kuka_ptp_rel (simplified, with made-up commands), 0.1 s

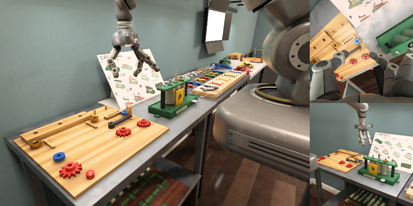R joints -22 34 -34 93 1 71 86, 638 -27 210, 0 0 -100, -55 -84 1, 62, tips 0 -51 176, 30 125 157, 0 34 178, -30 124 157. Torso joints 761. Base. Camera 26 496 384, 61 -70 -37, -75 -66 0

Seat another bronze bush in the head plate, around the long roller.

PTP_REL {A1 -1.57, A2 1.44, A3 0.46, A4 -1.64, A5 0.11, A6 0.37, A7 2.05}
GRIP(48.8)
SET_thumb({thumb_x 0.0, thumb_y 3.3, thumb_z 0.0})
